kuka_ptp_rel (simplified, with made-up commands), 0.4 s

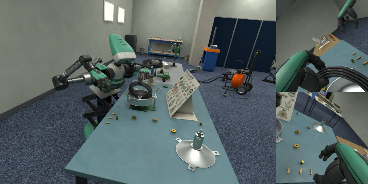R joints 130 114 -65 124 103 -83 15, 402 -426 207, 16 9 -98, 99 0 16, 44, tips 15 17 125, 24 76 125, 6 77 125, -10 40 66, -21 39 60. L joints 130 28 -83 108 87 -39 26, 500 -158 212, 18 -41 -89, -36 82 -45, 19, tips 15 -27 125, 24 -61 125, 7 -62 125, -10 -42 56, -22 -42 51. Torso joints 78. Base. Camera 1117 -1122 598, -51 78 -37, 82 57 8

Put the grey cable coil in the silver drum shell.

R: PTP_REL {A1 -0.04, A2 0.15, A3 -0.17, A4 0.11, A5 -0.03, A6 0.14, A7 -0.06}
R: GRIP(43.9)
L: PTP_REL {A1 -3.25, A2 -3.26, A3 -3.33, A4 -1.25, A5 -7.20, A6 3.35, A7 3.55}
L: GRIP(4.6)
L: SET_thumb({thumb_x 1.2, thumb_y 0.2, thumb_z -0.4})
L: SET_index({index_x 0.4, index_y 1.2, index_z -0.5})
L: SET_middle({middle_x -0.6, middle_y 1.1, middle_z -0.3})
